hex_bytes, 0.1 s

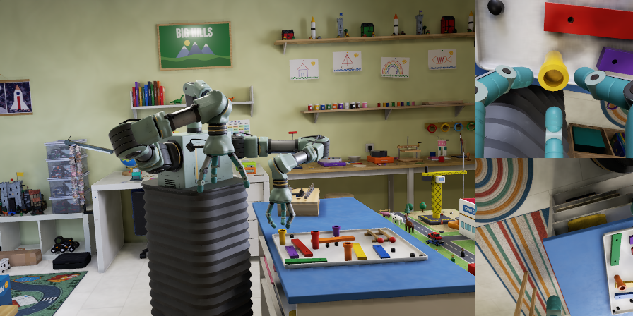R -62 226 1334, 0 100 0, 68 0 73, 142, tips 0 -82 147, 71 41 147, -71 41 147. L 156 468 1735, 0 100 0, 69 0 -72, 44, tips 0 30 146, 26 -15 147, -26 -15 147. Base. Camera 557, -1 11 99, 100 5 0

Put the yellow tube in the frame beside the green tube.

8008008008008008000008008008008008008008008008007FC7FC845800800800B15800800800800800800800800800800800800
